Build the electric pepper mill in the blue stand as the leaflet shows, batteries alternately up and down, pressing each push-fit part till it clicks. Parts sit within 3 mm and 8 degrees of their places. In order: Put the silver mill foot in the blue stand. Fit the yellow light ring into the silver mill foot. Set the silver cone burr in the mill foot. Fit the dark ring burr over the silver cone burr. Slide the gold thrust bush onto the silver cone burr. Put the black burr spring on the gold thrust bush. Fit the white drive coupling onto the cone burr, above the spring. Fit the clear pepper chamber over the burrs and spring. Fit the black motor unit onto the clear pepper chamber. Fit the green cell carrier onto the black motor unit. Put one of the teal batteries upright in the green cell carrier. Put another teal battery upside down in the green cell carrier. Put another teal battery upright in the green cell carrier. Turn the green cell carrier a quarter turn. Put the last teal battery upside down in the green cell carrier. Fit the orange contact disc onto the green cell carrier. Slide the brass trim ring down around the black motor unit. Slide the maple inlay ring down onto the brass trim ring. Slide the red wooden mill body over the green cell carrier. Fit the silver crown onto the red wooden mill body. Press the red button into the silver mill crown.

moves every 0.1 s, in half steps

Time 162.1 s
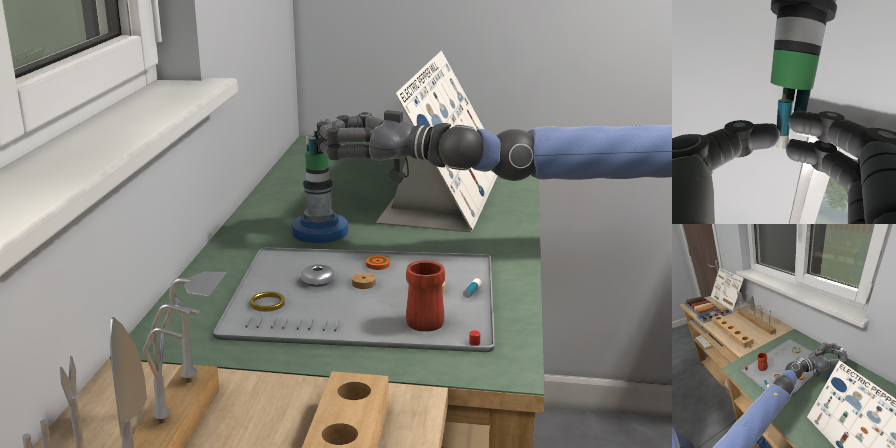C522 R491606640411499545455506411006t500484659i515514660m485513660e680610613

R487506498489500496500
R490506498493500498500
R496502498
R500500497499500498500
hold
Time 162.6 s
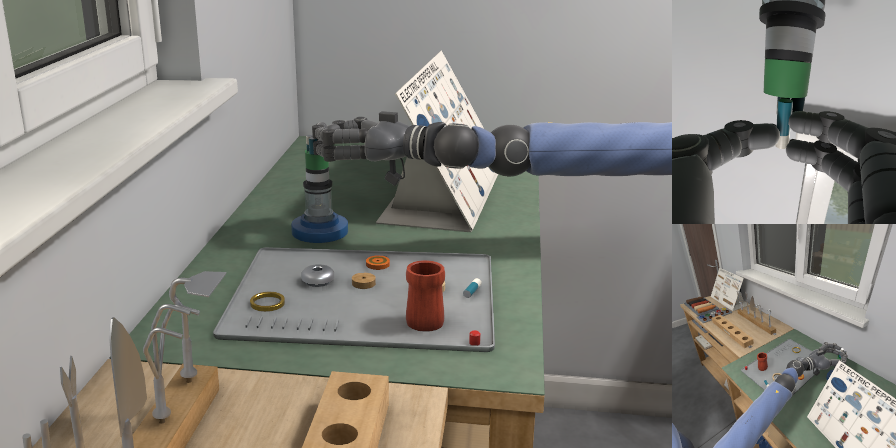C522 R489608640411503545455502411006t500484659i515514660m485513660e678610614

hold
R499502498500500503500
R499508498
R500512497
R502510499
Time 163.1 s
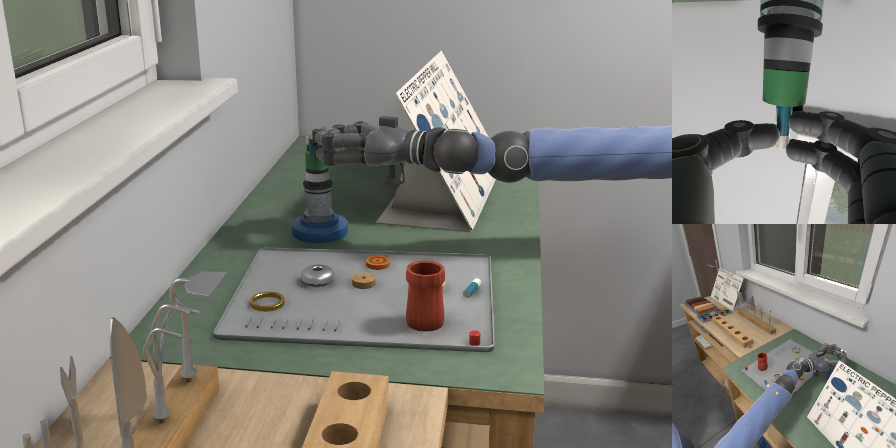C522 R489610640411502545455502411006t500484659i515514660m485513660e678610613

R502506499
R500500497
hold
hold
Rt500505497i500498500m500495497
R500496497t500502499i500499500m500498499
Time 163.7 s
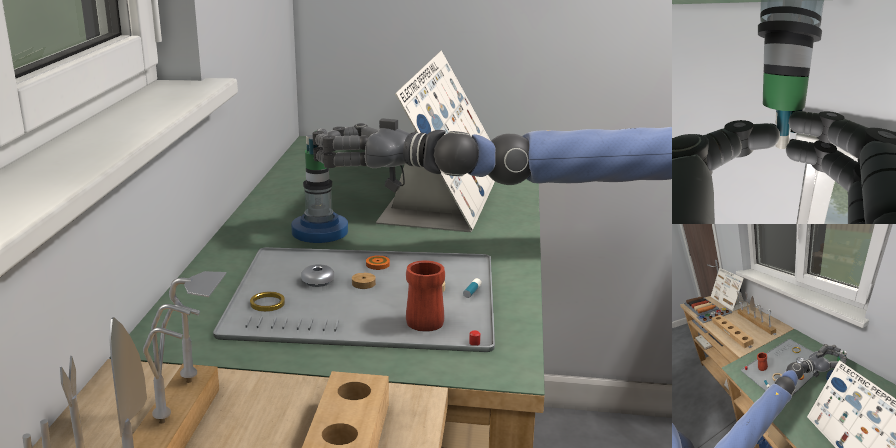C522 R489611640411502545455502411006t500484659i515514660m485513660e678611613

R500494497t500499500i500501500m500501500
R503494497t500498500i500502500m500502500e496508498
R515494490t500496500i500504500m500504500e509512495
R528490484t500495500i500505500m500506500
R530484480
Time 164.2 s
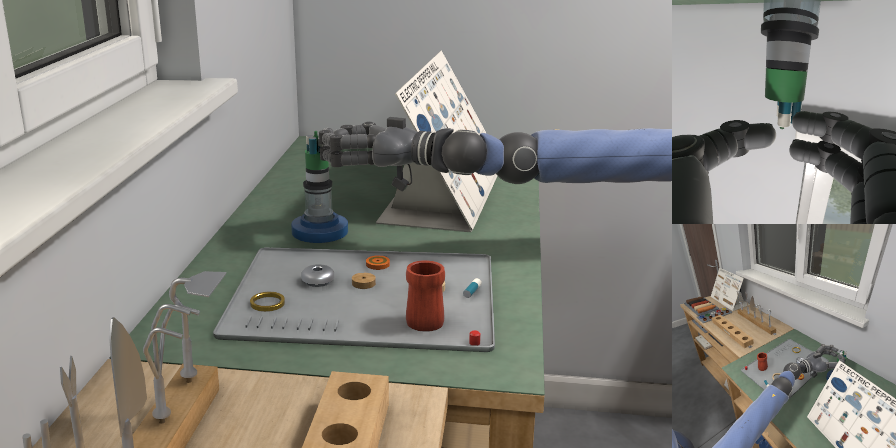C522 R493610638411502545455502411015t500480659i515518660m485518660e681612612

R518480482499498496500i500503500
R493468485498494486500t500490501i500510500m500510500
R469454492499492477500t500485501i500515500m500515500
R467460502497490471500e459428522
R478474511494488466500e457434518
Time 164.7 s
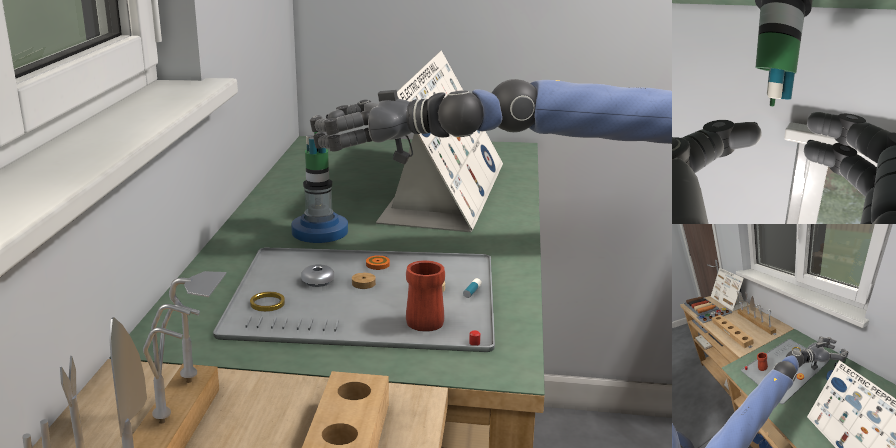C522 R489602637410519539461507408044t500466660i515532660m485532660e679599616

R489486515492490462500
R495494515489492462500
R494502511489492462500t500500499
R492504507490494461500
R491502505490496461500
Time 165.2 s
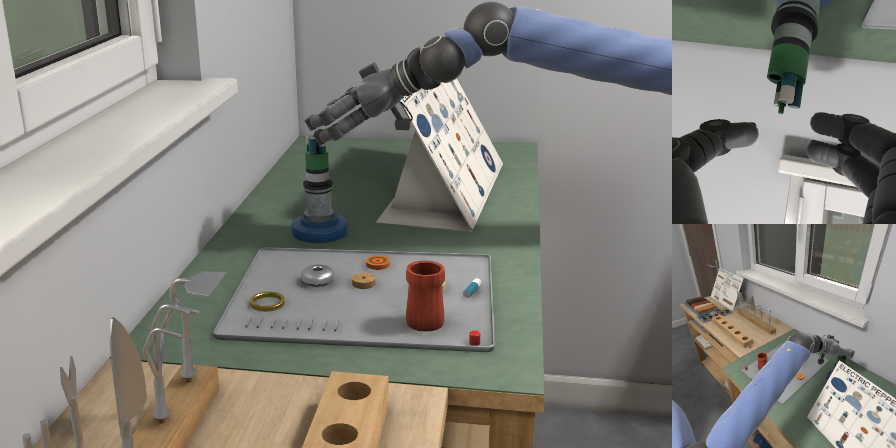C522 R488603641419551529472510405047t500464659i515534660m485534660e667581619

R491500505490496461500
R491500505490494461500
R491500505490494461500e400454497
R492498507489496462500e388462493
R494496505489496462500
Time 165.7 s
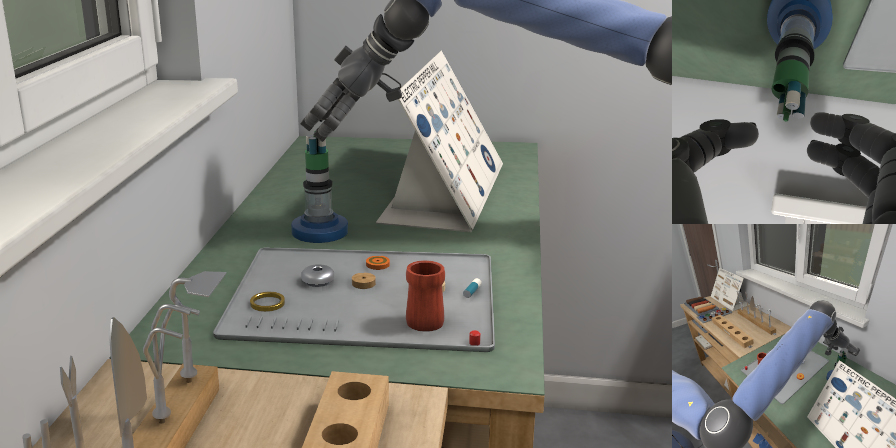C522 R487604643441578518481508402047t500464659i515534660m485534660e644568619

R497496503492498470500
R500498500496498480500
R498496501497500484500
R498496501498500486500
R498496501498498486500e457468487
